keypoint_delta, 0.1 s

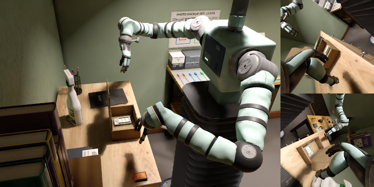R -83 522 1046, -33 94 -6, 25 3 -97, 58, tips 13 4 105, 18 74 106, 3 74 105. L 4 659 712, -32 94 -6, 18 0 -98, 58, tips 13 -4 105, 18 -75 105, 4 -75 105. Base. Camera 773, 1 54 84, 100 -1 0

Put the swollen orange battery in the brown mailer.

R500500499499500505501500497t500500500i500500500m500500500 L517502449499499504501499495t500500500i500500500
